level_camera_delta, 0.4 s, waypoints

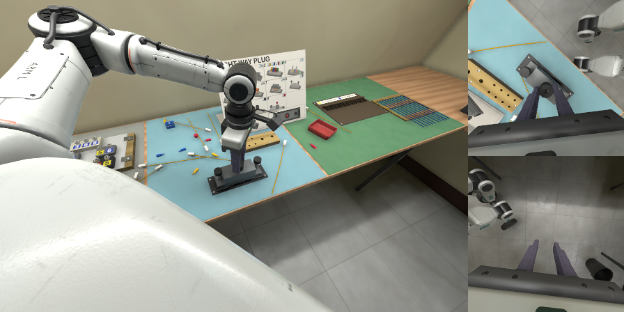R 510 339 -49, 0 100 0, 96 0 29, 38. L 15 401 305, 0 100 0, -34 0 -94, 35. Base. Head 31 50. Camera 486, 0 76 65, 100 0 0

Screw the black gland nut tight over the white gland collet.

R500500500 L499500501500604500490 B500500500 E500500
